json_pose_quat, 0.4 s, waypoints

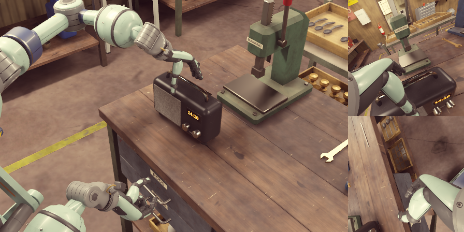R 504 178 904, 20 95 -24, 42 -30 -86, 26, tips 15 18 124, 16 75 125, 6 43 74, -10 40 66. L 481 554 998, 20 -10 -98, -46 -89 -1, 96, tips 15 12 123, 21 -106 124, 4 -106 125, -13 -107 122. Camera 806 -469 1775, -26 72 -65, 94 34 0
{"right": {"position": [0.504, 0.178, 0.904], "rotation": [0.581, -0.778, -0.113, -0.210], "gripper": 0.026, "thumb": [0.015, 0.018, 0.124], "index": [0.016, 0.075, 0.125], "middle": [0.006, 0.043, 0.074], "ring": [-0.010, 0.040, 0.066]}, "left": {"position": [0.481, 0.554, 0.998], "rotation": [0.023, 0.966, -0.236, 0.107], "gripper": 0.096, "thumb": [0.015, 0.012, 0.123], "index": [0.021, -0.106, 0.124], "middle": [0.004, -0.106, 0.125], "ring": [-0.013, -0.107, 0.122]}}

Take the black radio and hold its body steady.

{"right": {"thumb": [0.015, 0.019, 0.124], "middle": [0.006, 0.043, 0.075]}, "left": {"position": [0.481, 0.554, 0.993]}}
